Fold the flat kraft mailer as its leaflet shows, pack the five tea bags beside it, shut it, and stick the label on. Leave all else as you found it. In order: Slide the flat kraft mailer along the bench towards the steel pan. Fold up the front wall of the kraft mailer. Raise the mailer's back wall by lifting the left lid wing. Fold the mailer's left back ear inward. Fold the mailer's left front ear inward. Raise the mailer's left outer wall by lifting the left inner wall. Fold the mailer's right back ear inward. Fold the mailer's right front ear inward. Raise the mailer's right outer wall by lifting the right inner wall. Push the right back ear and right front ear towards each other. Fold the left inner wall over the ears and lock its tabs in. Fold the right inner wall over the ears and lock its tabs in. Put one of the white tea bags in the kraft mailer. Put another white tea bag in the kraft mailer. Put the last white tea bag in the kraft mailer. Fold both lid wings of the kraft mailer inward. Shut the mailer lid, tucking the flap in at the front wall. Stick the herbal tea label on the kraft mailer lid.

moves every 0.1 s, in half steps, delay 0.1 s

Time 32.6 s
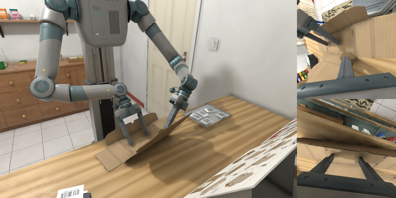C526 R492636414540581457573500569099e385575420 L524628421455578457557562554000e553569532

L507498524499498496500
L522486572496494493500
L535482604494492492500
L541482615494492492500
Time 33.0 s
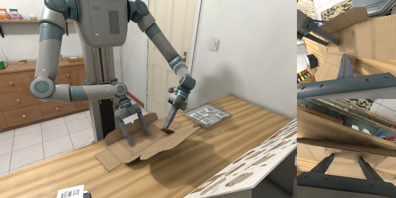C526 R492636414540581457573500569099e385575420 L526626429459579455558561554000e555569542

L540486620494492492500
L529488620494492492500
L505490622494492492500
L480490618493492490500
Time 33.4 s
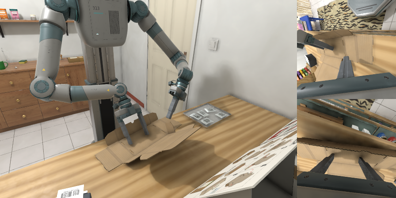C526 R492636414540581457573500569099e385574420 L531623449466579450558560555000e559565565

L459492614493492490500
L441496607493492490500
L424504593494492492500
L412516573494492492500
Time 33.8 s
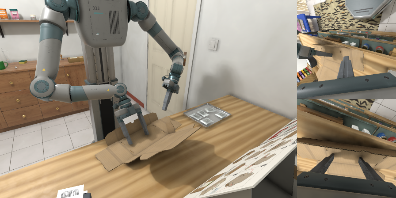C526 R492636414540581457573500569099e385574420 L523622467473579445559559555000e556561585

L416536538496494493500
L429556504497496494500
L452570472
L475570451
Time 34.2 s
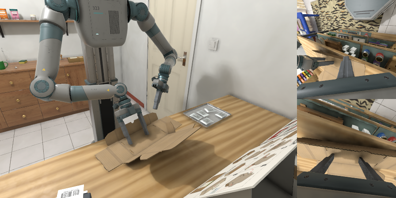C526 R492636414540581457573500569099e385574420 L511628471477578442560558555000e546568590

L508542435
L534506422
L540476410
L527464403
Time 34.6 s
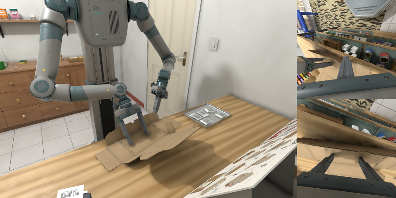C526 R492636414540581457573500569099e385574420 L513631461477579443560558556000e545573580

L499466398
L469476403e479532421
L438496423e457540438
L423512447500498500500e444542463
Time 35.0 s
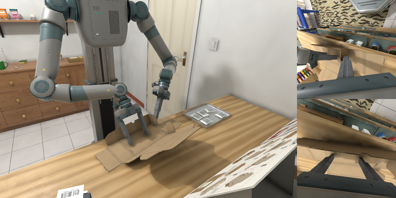C526 R492636414540581458573500569099e385574420 L511627446477579443560558556000e544578565

L436518471
L472512489504500499500
L531500511515502493500
L578492529531506488500
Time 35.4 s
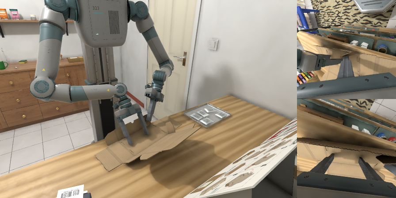C526 R492636414540581457573500569099e385575420 L504628444478580444560556557000e539581561

L612494545542508485500
L624502553548508482540
L625514558549508481540
L625524558549508481540
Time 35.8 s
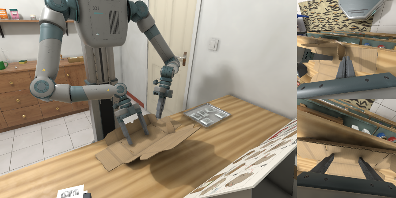C526 R492636414540581458573500569099e385574420 L522627451484592465567536565034e551573555

L625534555549508481511
L617538549546508484500
L582528533534506488500
hold
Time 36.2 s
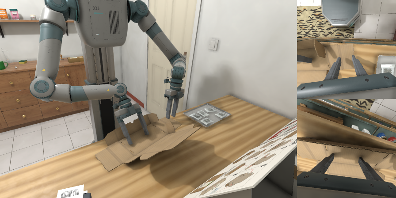C526 R492636414540581458573500569099e385574420 L540632460492599489572513568045e558567548

L518508504
hold
hold
hold
hold
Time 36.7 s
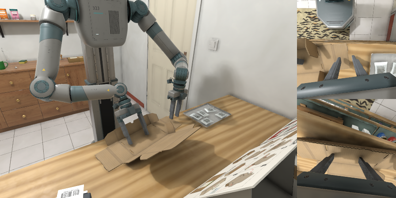C526 R492636414540581457573500569099e385575420 L542632461494600493573510568045e559566547

L501506496
L503508494
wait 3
L501506496
L500516494
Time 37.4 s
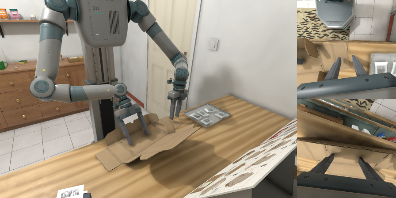C526 R492636414540581457573500569099e385575420 L542633461494600493573510568045e559567547

L497526494
L494536494501498499500
L494538494
L497530494
